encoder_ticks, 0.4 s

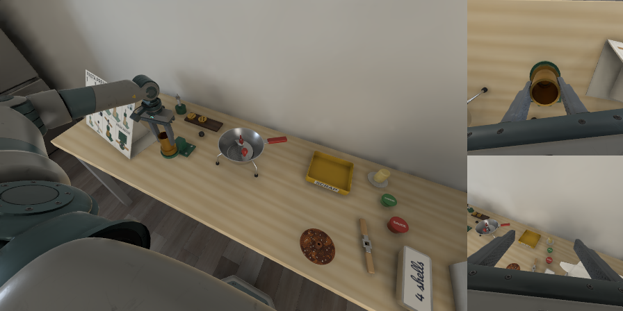R joints -5 85 75 132 -68 92 32, 375 -417 680, 78 29 -55, 32 -95 -5, 128. L joints 47 73 -61 93 -102 78 -153, 516 572 131, 0 0 -100, -16 99 0, 53. Torso joints 843. Base. Head 27 51. Camera 122 35 763, 56 29 -78, 45 -89 0
1994,3010,2906,3552,1271,3100,2411,128,2580,2880,1359,3104,883,2938,310,53,843,0,0,2048,2355,2628

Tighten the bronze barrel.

1994,3010,2906,3552,1271,3100,2411,128,2580,2880,1359,3104,884,2938,304,66,843,0,0,2048,2355,2628
